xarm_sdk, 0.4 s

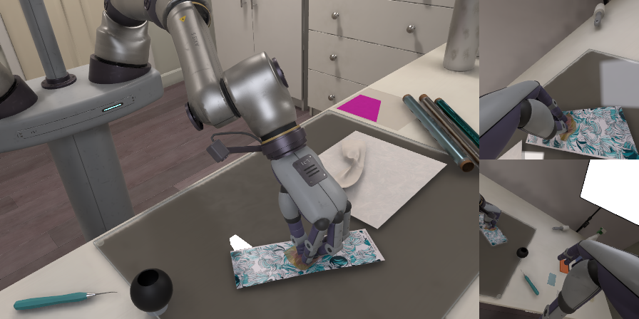R 564 -186 265, 0 0 -100, 99 -12 0, 106, tips 16 -12 136, 28 115 137, 5 116 138, -18 116 134. L 792 141 25, -1 -1 -100, -100 -8 1, 0, tips 16 -41 138, 23 -55 138, 6 -53 138, -12 -53 134. Camera 1111 -147 474, -72 43 -55, 55 83 -8
right.set_servo_cartesian([564.4, -185.9, 264.5, -180.0, -0.1, 83.0])
right.set_gripper_position(850)
right.move_thumb(16.5, -12.2, 135.7)
right.move_index(28.4, 114.7, 137.3)
right.move_middle(5.5, 115.8, 137.9)
right.move_ring(-17.6, 115.8, 133.9)
left.set_servo_cartesian([792.5, 141.1, 24.8, 179.6, -0.5, -85.2])
left.set_gripper_position(0)
left.move_thumb(16.3, -41.2, 138.0)
left.move_index(22.7, -55.0, 138.1)
left.move_middle(5.5, -53.3, 137.8)
left.move_ring(-11.9, -52.5, 133.7)

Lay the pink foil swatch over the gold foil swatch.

right.set_servo_cartesian([564.6, -185.9, 264.3, -180.0, -0.1, 83.0])
right.move_thumb(16.4, -12.1, 135.7)
left.set_servo_cartesian([788.2, 140.1, 18.7, 179.2, -0.7, -81.7])
left.move_thumb(17.3, -52.5, 134.8)
left.move_index(22.7, -48.9, 136.0)
left.move_middle(5.5, -51.8, 137.2)
left.move_ring(-12.3, -52.4, 133.8)
